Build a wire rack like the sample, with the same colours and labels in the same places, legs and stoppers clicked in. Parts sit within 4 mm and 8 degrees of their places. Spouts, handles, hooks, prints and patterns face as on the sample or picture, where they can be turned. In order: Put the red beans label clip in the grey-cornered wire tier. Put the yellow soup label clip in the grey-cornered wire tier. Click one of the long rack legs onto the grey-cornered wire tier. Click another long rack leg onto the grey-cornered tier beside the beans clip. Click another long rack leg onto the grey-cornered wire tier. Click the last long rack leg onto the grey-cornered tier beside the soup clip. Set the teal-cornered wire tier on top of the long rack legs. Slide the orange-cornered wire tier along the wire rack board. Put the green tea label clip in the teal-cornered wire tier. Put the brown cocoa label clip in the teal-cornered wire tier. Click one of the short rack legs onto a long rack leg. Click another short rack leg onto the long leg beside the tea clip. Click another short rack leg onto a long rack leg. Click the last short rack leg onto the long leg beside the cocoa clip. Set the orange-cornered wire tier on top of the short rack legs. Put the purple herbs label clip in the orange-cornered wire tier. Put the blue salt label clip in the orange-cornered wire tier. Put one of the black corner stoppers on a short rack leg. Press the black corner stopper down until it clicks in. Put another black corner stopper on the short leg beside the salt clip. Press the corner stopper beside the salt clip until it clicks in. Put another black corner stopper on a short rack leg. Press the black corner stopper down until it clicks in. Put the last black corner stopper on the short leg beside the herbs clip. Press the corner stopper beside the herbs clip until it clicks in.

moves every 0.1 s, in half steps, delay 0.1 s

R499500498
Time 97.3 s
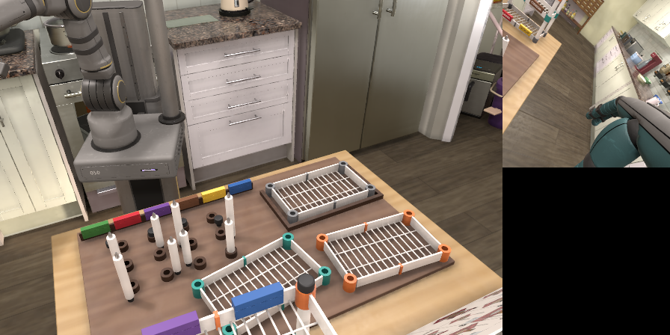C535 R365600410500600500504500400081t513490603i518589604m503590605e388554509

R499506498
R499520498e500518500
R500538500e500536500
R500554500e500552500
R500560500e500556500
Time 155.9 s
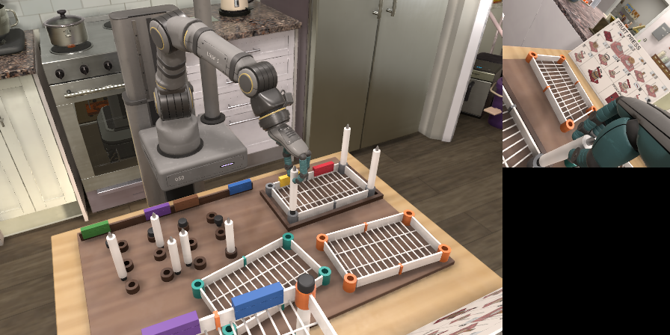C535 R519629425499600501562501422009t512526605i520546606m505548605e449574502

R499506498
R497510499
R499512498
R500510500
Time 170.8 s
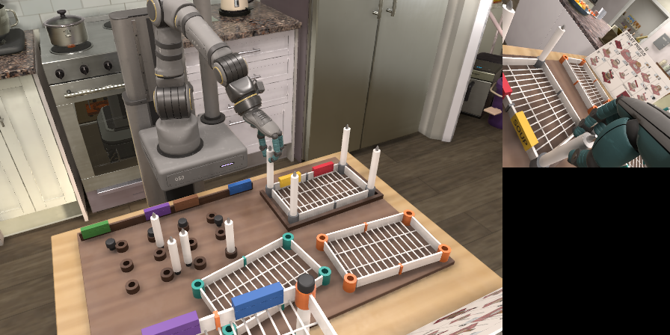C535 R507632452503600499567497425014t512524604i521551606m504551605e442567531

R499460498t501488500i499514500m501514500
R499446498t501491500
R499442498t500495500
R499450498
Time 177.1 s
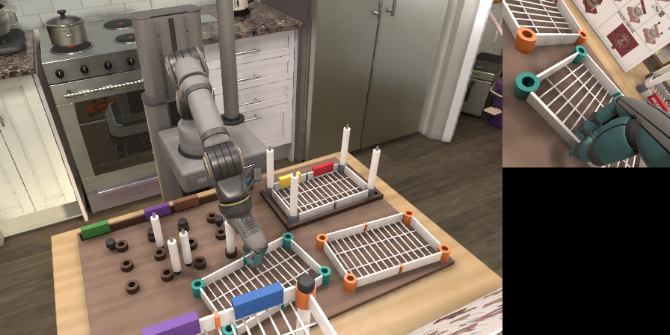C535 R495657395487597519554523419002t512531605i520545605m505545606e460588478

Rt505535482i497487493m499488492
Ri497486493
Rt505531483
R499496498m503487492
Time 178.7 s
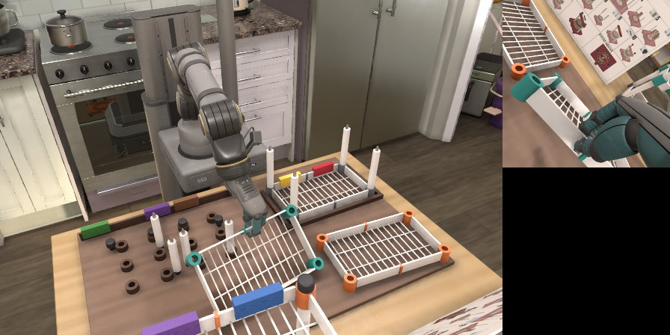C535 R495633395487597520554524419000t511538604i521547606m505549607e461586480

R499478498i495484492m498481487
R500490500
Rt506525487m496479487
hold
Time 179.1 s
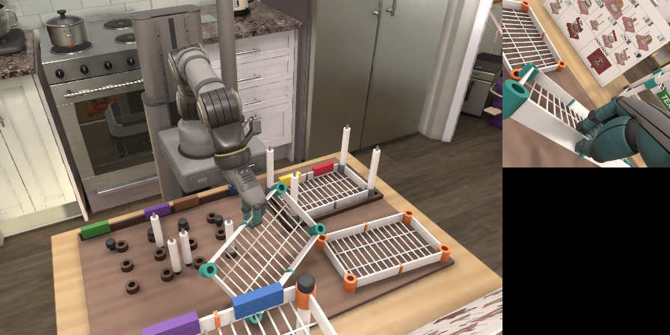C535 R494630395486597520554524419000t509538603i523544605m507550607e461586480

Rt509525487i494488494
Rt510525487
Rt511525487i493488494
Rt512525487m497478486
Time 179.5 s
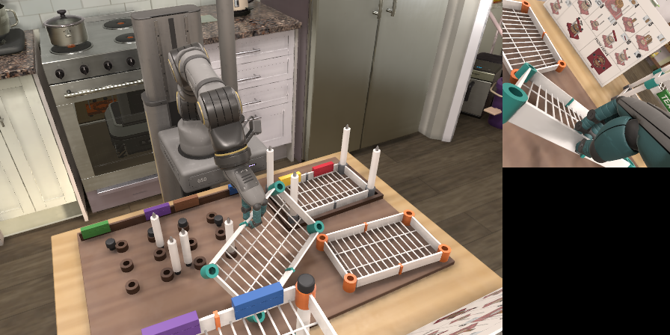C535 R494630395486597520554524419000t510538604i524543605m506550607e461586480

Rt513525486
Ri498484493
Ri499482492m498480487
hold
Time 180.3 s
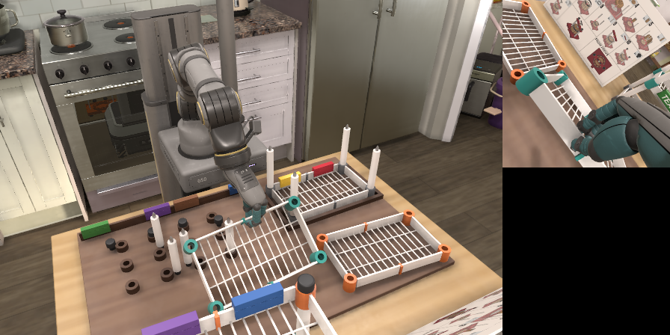C535 R495630395487597520554524419000t516537604i523547606m506547606e461586480

hold
hold
R501484502e515498505
R504470507e516496506
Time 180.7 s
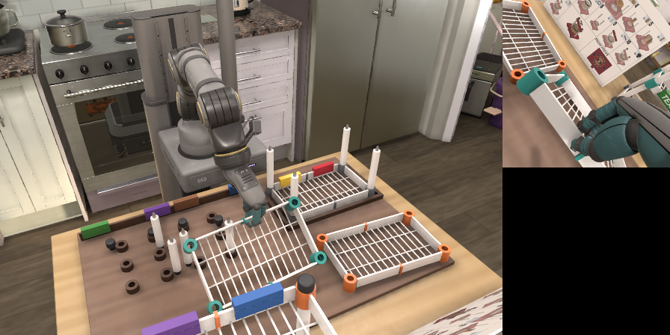C535 R494630395487597520554524419000t516537604i523547606m506547606e461586480

R515452519e517488515
R523442533e509478525
R536436553
R548434572
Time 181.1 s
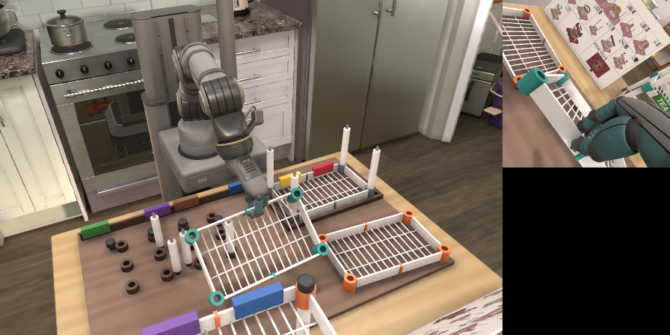C535 R496624397487597520554524419000t516537604i523547606m506547606e464585482

R558436589
R563442600499502498500
R565452606496504498500
R563458607492504498500
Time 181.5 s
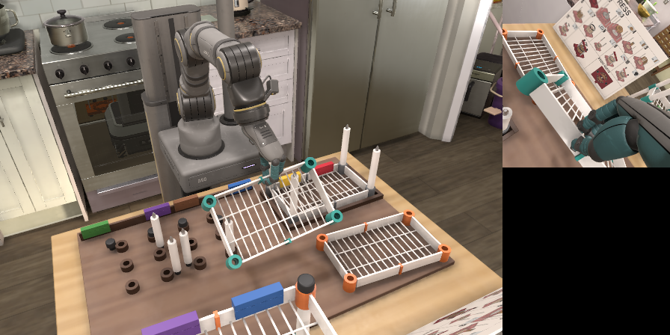C535 R506614412487597520553523419000t516537604i523547606m506547606e465575495

R557468601484504494500
R549474592476502492500
R540482581472502489500
R537486574469502489500
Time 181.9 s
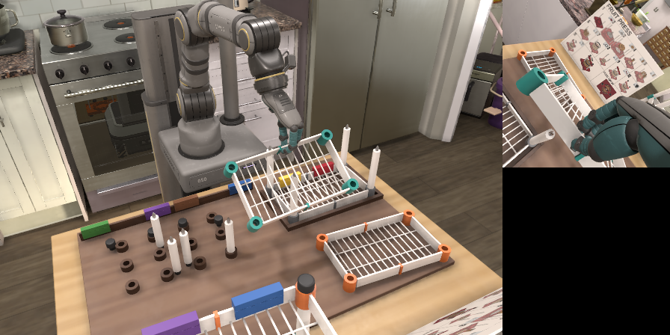C535 R515609428490599511552514416000t516537604i523547606m506547606e462569512

R533490567468502487500
R531492563468502487500
R528494563468502487500
R528496563466502488500
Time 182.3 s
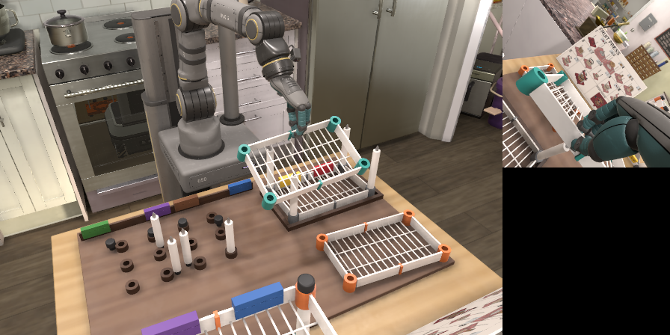C535 R520608438496600496552498414000t516537604i523547606m506547606e459567523

R528500563466502488500
R528502563468500490500
R530506566468500490500
R532508570469502489500
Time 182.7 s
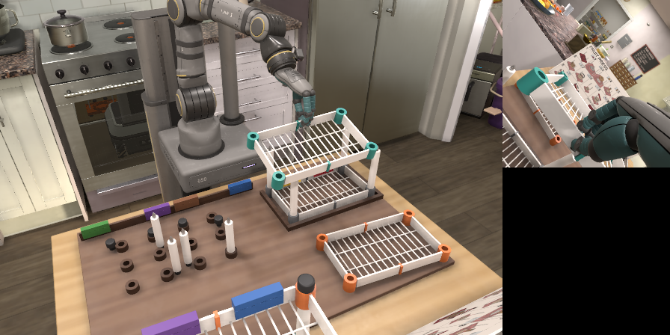C535 R525608447503598478550480416000t516537604i523547606m506547606e454567536

R534516576469502489500
R533524578472502489500
R529534569480500494500
R523540554488500496500
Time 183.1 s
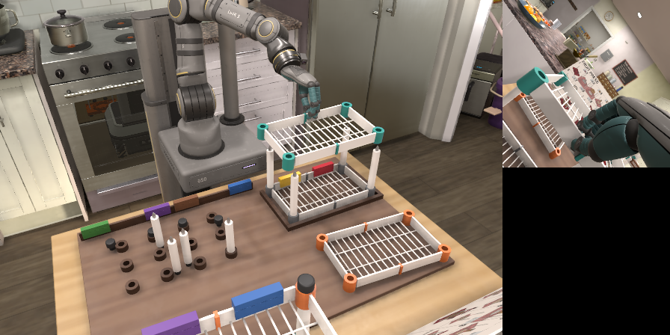C535 R531610461509591460547461421000t516537604i523547606m506547606e454572552

R514540534
R507538519
R503524508
hold
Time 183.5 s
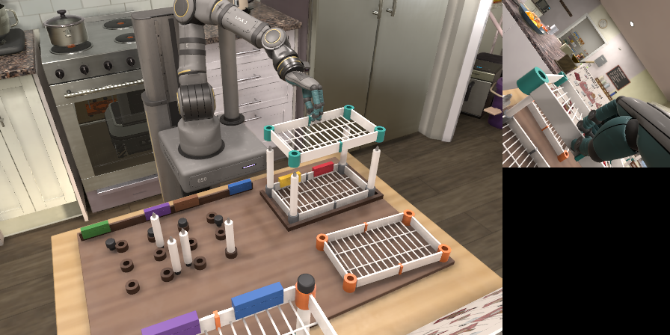C535 R533616466510590457547458422000t516537604i523547606m506547606e455574556

hold
hold
hold
hold
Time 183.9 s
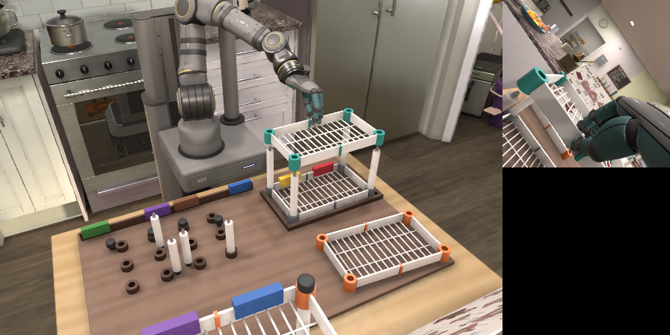C535 R533618467510590458547458422000t516536604i523547606m506547606e456574557

R498498497
hold
hold
hold
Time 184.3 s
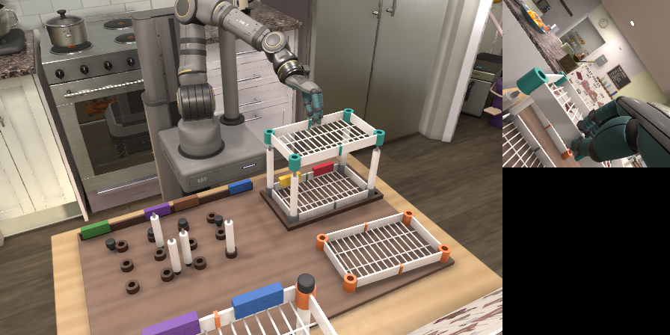C535 R533618467510590458547458422000t516536604i523547606m506547606e456574557

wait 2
Re492494491
R499498498
R501502497497500499500
R501506497494500499500e503500501
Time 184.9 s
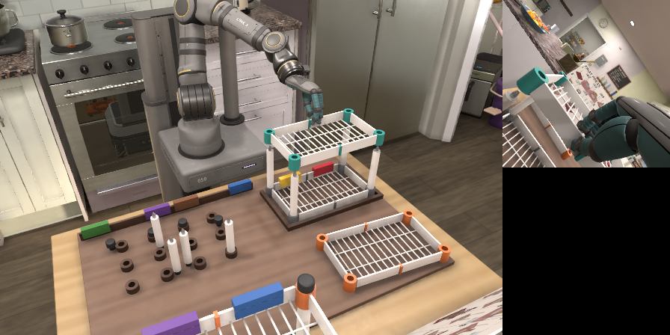C535 R533618467510590458547458422000t516536604i523547606m506547606e455573556

R501510497e505502504
R499512498e505502504
R499512498e508504505
R499512498e509504506
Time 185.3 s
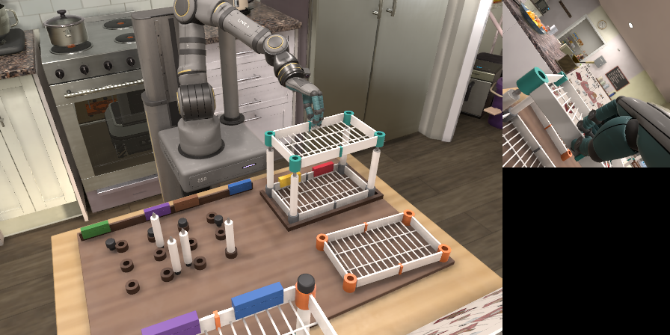C535 R534620466510589456547456423000t516536604i523547606m506547606e456573556

R499514498e509504506
R497514499e509504506
R497514499e510506508
R499512498e510506508
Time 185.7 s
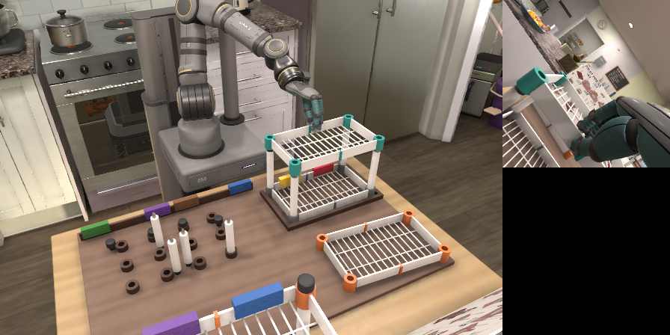C535 R534623466510589456547456423000t516536604i523547606m506547606e457574557

R499512498e511506507
R499512498e510504505
R499514498e509504506
R499498498e499500498
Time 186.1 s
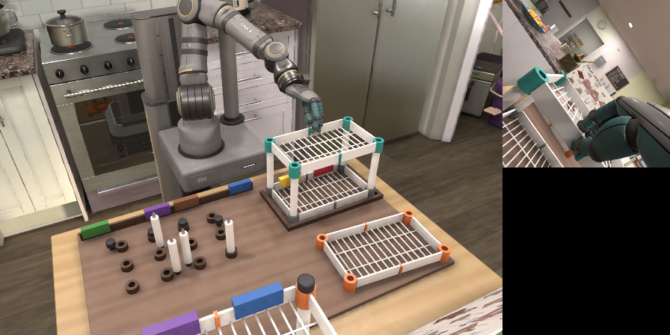C535 R534624467511589456546456423000t516537604i523547606m506547606e458574557

Re496500498
hold
hold
hold
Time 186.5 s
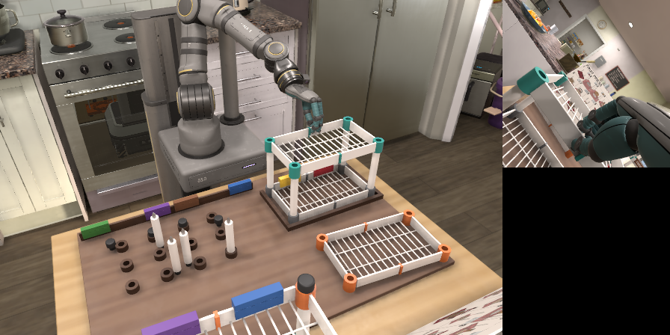C535 R534624467511589456547456423000t516537604i523547606m506547606e457574557

hold
R498498497500500500500t503516493i496489496m499490494
Rt500501500i500499500m500499500
Rt500499500i500501500m500501500
R499496498t500499500i500501500m500501500
Rt501498499i500501499m500502499
R499492498t501498499i500502499m500502499
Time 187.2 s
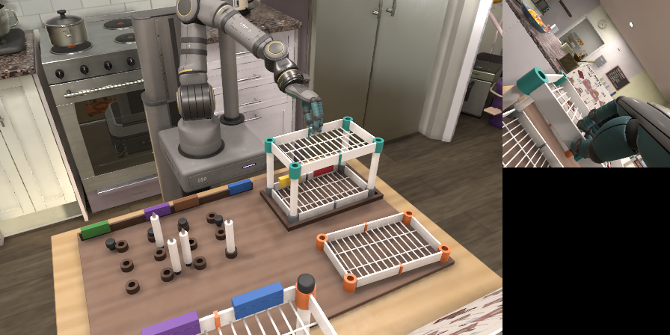C535 R534624466510589456547456423002t515534605i523550607m506549606e457574556

R499482498t500491500i499507499m500507499
R500466496t498485500i499511499m499512499
R506448487t498488501i498508500m499509500
R513434473503500501500t498493500i498504500m499504500
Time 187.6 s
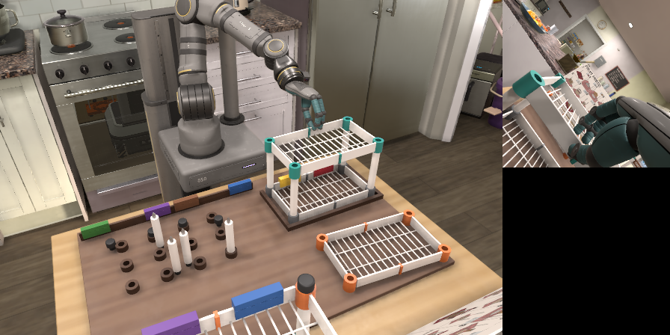C535 R534620466510589456547456423021t515524604i522558605m506558605e455573555

R529434444508502502500
R543442414515504505500
R553462389524508508500i499499500
R556482375532510510500
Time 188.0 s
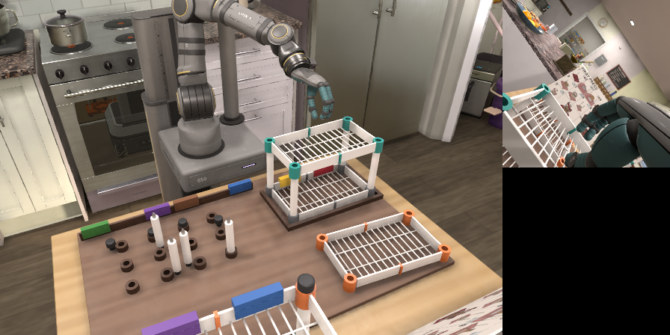C535 R539610458508591460546461420027t513520604i521560605m505559605e459568539

R554502371539512509500
R547518373540512508500
R542536379543512508500
R536554385543512508500
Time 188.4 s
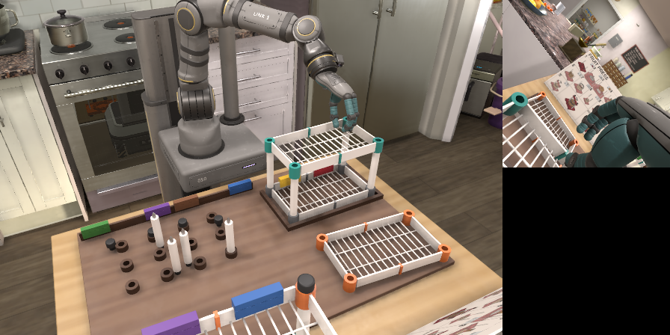C535 R546610441501597477543479412026t513520604i520559605m505559605e464568513

R530572394543512508500
R523588402543514508500
R519604414540512508500
R513616428536512505500
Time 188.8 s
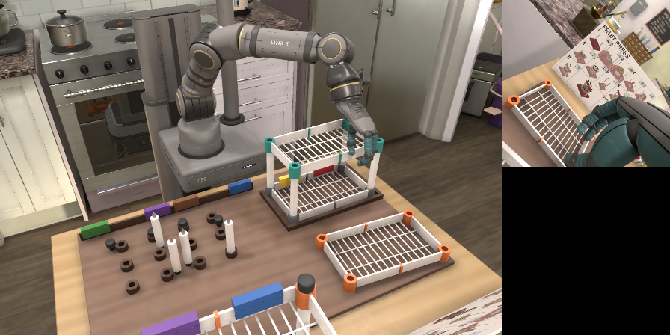C535 R552622423494600505537506407026t513520604i520559605m505559605e480587485

R508622445528508503500
R503618460520506502500
R501600476513504501500
R501576487
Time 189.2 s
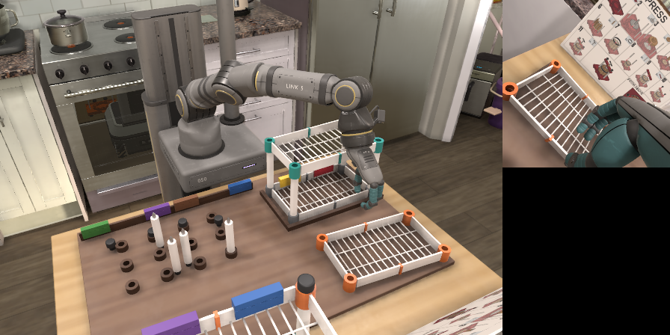C535 R554639415492598520532522408026t513520604i520559605m505559605e487600479

R500544496
R499520498
hold
hold
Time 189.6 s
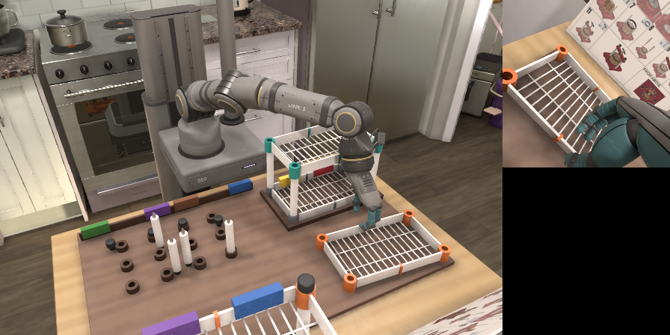C535 R554649414492597523531524408026t513520604i520559605m505559605e487603477

hold
R501514502499500498500t499502500i500497500m500498500
R501530502t499505500i500495500m500495500
R501544502497500499500i500495500
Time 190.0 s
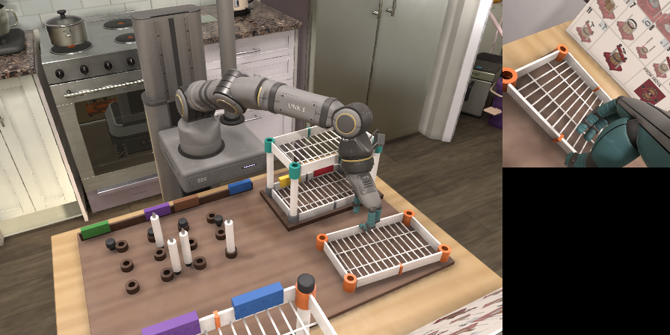C535 R555651414493597523531524408023t513522604i520556605m505558605e487603477

R500546500t500504500i500494500m500495500
R500534500t500504500i500494500m500495500
R498520501t500504500i500494500m500495500
Rt500504500i500494500m500495500
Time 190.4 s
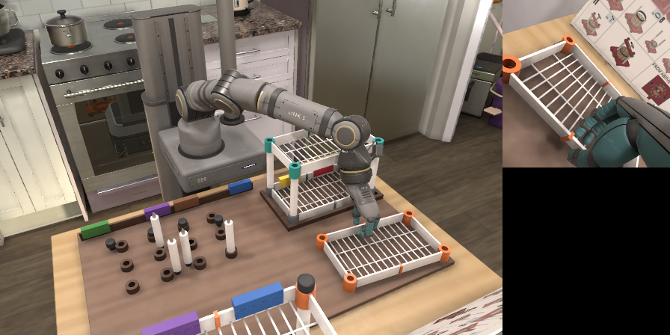C535 R555657414493597522531523408011t513527604i520550606m505551605e486603476

R498502501t500504500i500494500m500495500
Rt500504500i500494500m500495500
Rt500504500i500499499m500495500
Rt500499500m500495500
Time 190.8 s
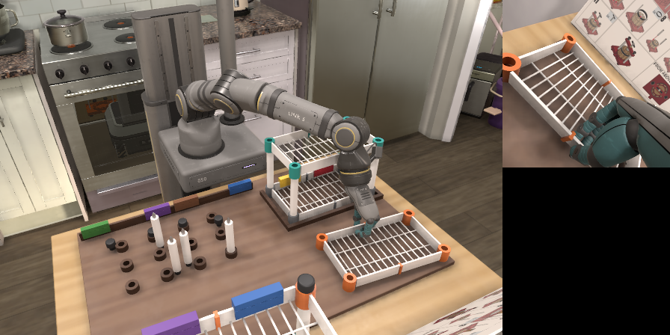C535 R555657414493597522531523408003t513530605i520544606m505546605e486603476

Rt501507498i499495498m500498499
R499500498t502518493i497489497m500494496
Rt504528486i496485494m499490492
Rt504529485i495484493m499489493
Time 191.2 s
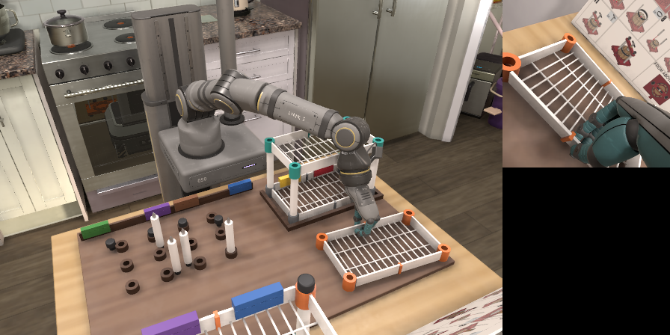C535 R555657414493597522531523408000t513531604i520543606m505543605e486603476

Rt504530484i496484492m499489493
Rt504529485m500489494
R498500501
R499500503
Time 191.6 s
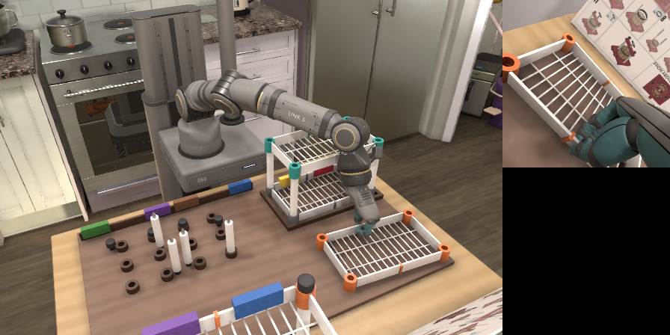C535 R555657414493597522531523408000t513531604i520542605m507543604e486603476

Re494504494
hold
R498500501
hold
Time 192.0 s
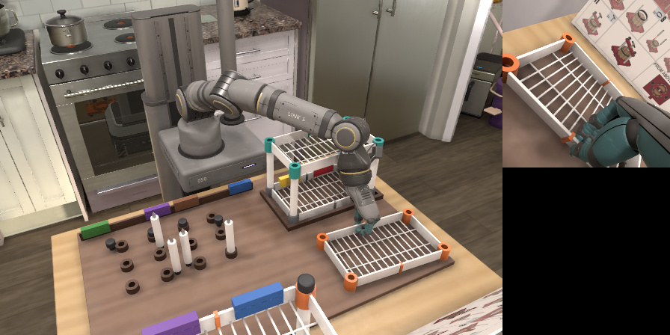C535 R555657414493597521531523408000t513531604i519542605m507543604e485603476

hold
hold
Rt505530484
hold
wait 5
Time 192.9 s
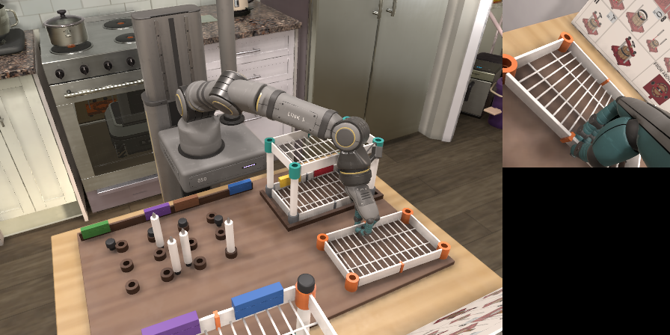C535 R555657414493597522531523408000t513531604i519542605m507543604e485603475

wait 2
R488500496
R476500489502498499500
R459500481
R446500475500496500500
R437500471
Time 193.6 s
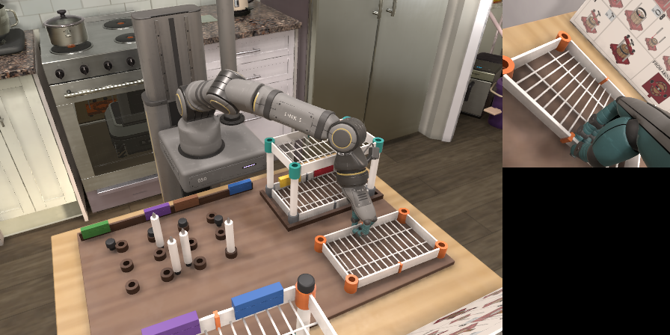C535 R551657413493597522532523408000t513531604i519542605m507543604e481601474

R430500468500496500500
R425500464
R424500463
R424500463501498502500
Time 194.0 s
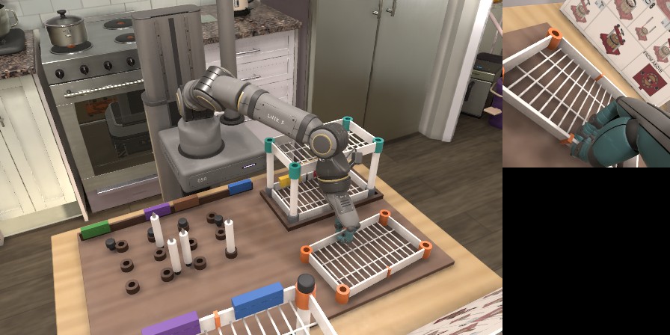C535 R540657408492597521534523409000t512532604i519541605m507543604e474599473

R424500465501496502500
R424500465
R424500465502496499500
R425500464
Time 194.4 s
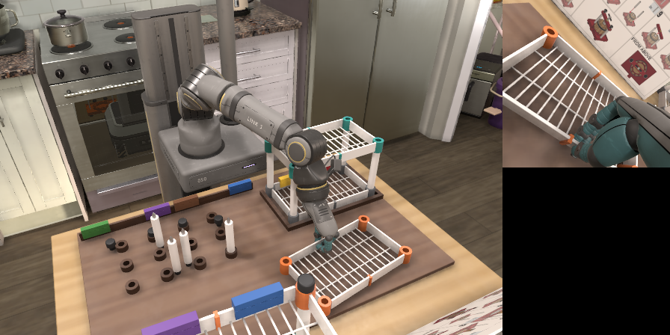C535 R530657402492597521535523409000t512532604i519541605m507544604e469598472

R424500463
R425500464500498500500
R425500464500496500500
R425500464e463512490
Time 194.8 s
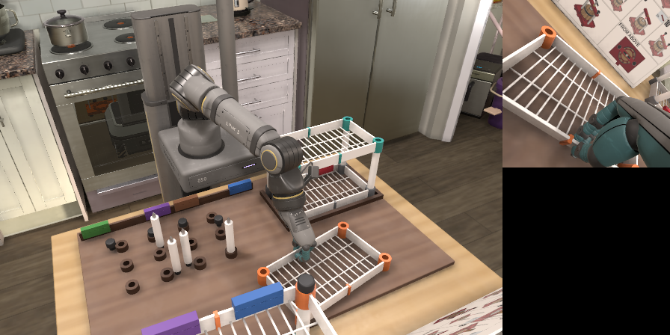C535 R518657396492597522537523410000t512532604i519541605m507544604e462597471

R426500466501496502500e465516489
R430500468
R437500471
R447500477500498500500
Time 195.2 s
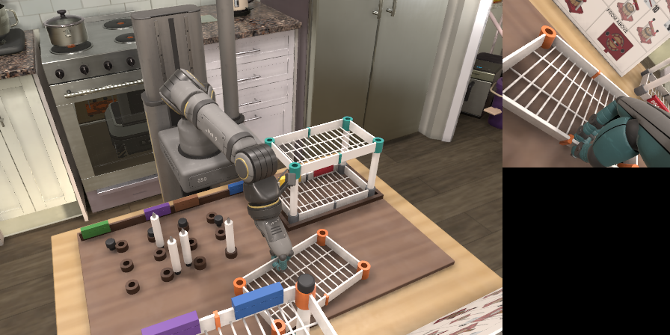C535 R506657391491597521539523411000t512532604i519541605m507544604e457599469

R459500481
R474500488
hold
hold
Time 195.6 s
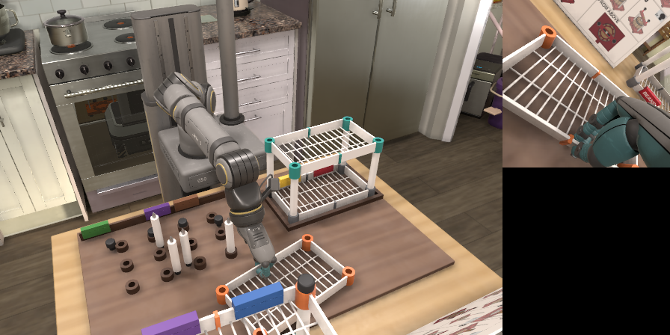C535 R499657387491597521540523411000t512532604i519541605m507544604e454601469

hold
hold
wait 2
R503502501
hold
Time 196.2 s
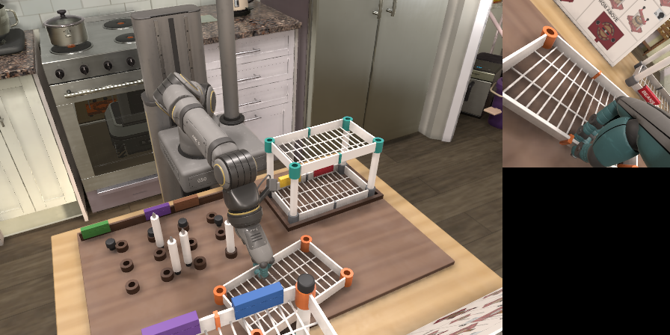C535 R499657387491597521540523411000t512532604i519541605m507544604e453601469

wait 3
R500500500t503516494i498493497m498494497
R500498500t499500500i500499500m500499500
Rt500499500i500501500m500501500
R498496501t500499500i500502500m500502500
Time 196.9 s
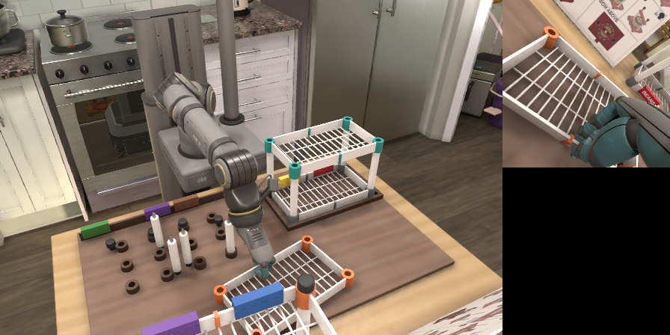C535 R499657387491597521540523411001t511530605i520542606m507544605e454601469

Rt500499499i500504500m500503499
R497492499t501498499i500502499m501503500
R499478498t501493499i501514499m500509500
R497458499t501487500i500518498m500513501
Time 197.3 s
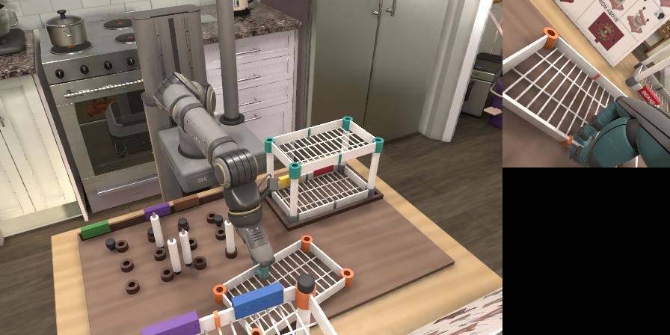C535 R499657387491597521540523411005t512527604i519543605m508547604e454601469

R481432500t501489500i500517500m500513501
R459410502t501494501i500510501m498508501
R425402509499500498500
R400408518496500498500
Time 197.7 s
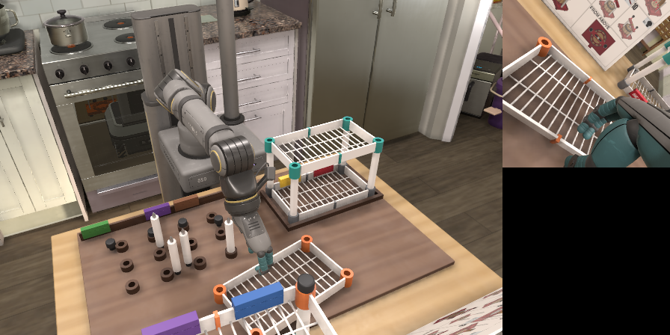C535 R495646387491597521540523411032t513516604i519561605m507561605e453597471

R380422526493500497500t500501500m499501500
R370436535492500498500e415446563
R365452541491500496500
R362464547491500496500
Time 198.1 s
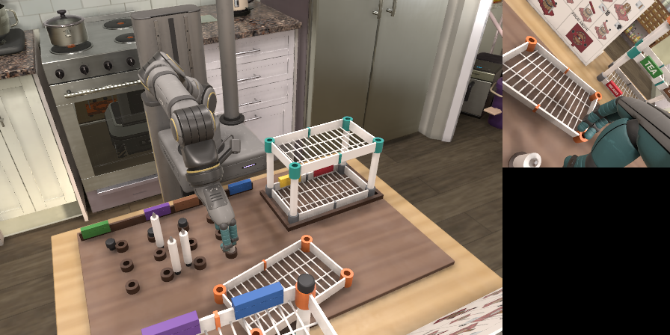C535 R479635390492598518540520410032t513517605i520562605m505562605e443590477

R359476551490500495500
R359486554490500495500
R360496555490500495500
R361504557490500495500
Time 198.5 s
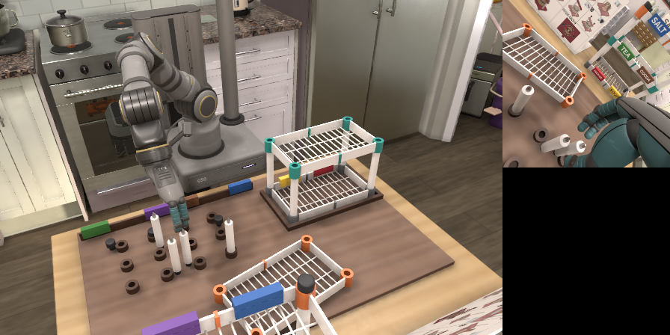C535 R454630398495599511541512409032t513517605i520562605m505562605e428582494

R362514559490500495500e439494583
R362522559490500495500e439506579
R364534558491500496500
R367542556491500496500
